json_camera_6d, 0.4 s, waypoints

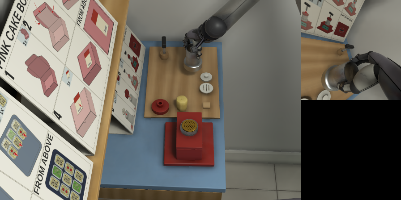R 149 -169 1743, 5 65 76, -55 -62 56, 45, tips 13 11 105, 20 68 106, 5 68 105, -8 35 48. Base. Camera 1352, -4 -65 -76
{"arm": {"position": [0.149, -0.169, 1.743], "rotation": [-0.836, 0.440, -0.326, -0.546, -0.621, 0.563], "gripper": 0.045, "thumb": [0.013, 0.011, 0.105], "index": [0.020, 0.068, 0.106], "middle": [0.005, 0.068, 0.105], "ring": [-0.008, 0.035, 0.048]}, "base": [0.000, 0.000, 0.000]}

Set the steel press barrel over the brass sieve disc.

{"arm": {"position": [0.143, -0.138, 1.692], "rotation": [-0.608, 0.621, -0.494, -0.793, -0.440, 0.422], "gripper": 0.030, "thumb": [0.014, 0.033, 0.101], "index": [0.019, 0.057, 0.104], "middle": [0.005, 0.055, 0.102], "ring": [-0.009, 0.036, 0.047]}, "base": [0.000, 0.001, 0.000]}
